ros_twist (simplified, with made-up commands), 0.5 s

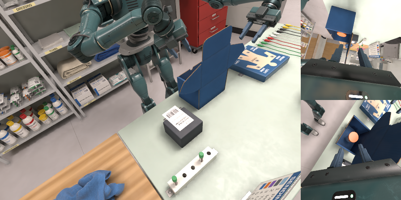R 501 -90 1080, 2 48 -88, 63 67 38, 46. L 594 203 1035, -2 -79 -61, 100 -1 -1, 46. Base. Camera 943 -471 1414, -66 29 -70, 56 80 -20

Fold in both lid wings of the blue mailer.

right_twist: {linear: {x: 0.108, y: -0.130, z: 0.022}, angular: {x: 0.38, y: 0.53, z: -0.83}}
right_gripper: {position: 0.046}
left_twist: {linear: {x: 0.000, y: 0.000, z: 0.000}, angular: {x: 0.00, y: 0.00, z: 0.00}}
left_gripper: {position: 0.046}
cmd_vel: {linear: {x: 0.000, y: 0.000}, angular: {z: 0.000}}
